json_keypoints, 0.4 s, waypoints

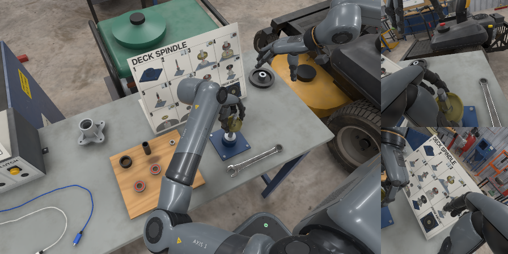R 481 -199 248, 1 0 -100, 94 35 1, 96, tips 17 -13 122, 29 106 123, 6 107 125, -18 107 121. L 461 -19 134, -38 -5 -92, -21 98 3, 34, tips 17 -10 124, 26 -76 125, 6 -45 63, -14 -43 56. Base. Camera 183 351 822, 43 -30 -85, -59 -81 -1
{"right": {"points": [480.0, -199.4, 367.5, 426.7, -219.3, 247.0, 535.5, -179.3, 248.0], "thumb": [16.8, -12.7, 121.9], "index": [29.1, 106.0, 123.5], "middle": [5.6, 107.0, 124.6], "ring": [-18.0, 106.8, 121.1]}, "left": {"points": [506.6, -12.4, 244.3, 455.0, 7.6, 134.5, 466.4, -45.4, 132.8], "thumb": [17.4, -10.0, 123.7], "index": [26.2, -76.3, 124.8], "middle": [5.6, -45.2, 63.1], "ring": [-13.5, -42.6, 56.1]}, "base": [0.0, 0.0, 0.000]}

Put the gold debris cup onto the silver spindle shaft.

{"left": {"points": [506.2, -12.3, 204.5, 456.0, 0.2, 94.5, 464.3, -37.9, 93.3], "thumb": [20.9, -31.2, 121.6], "index": [24.3, -56.9, 120.0], "middle": [5.6, -45.3, 63.1], "ring": [-13.4, -42.2, 56.3]}}
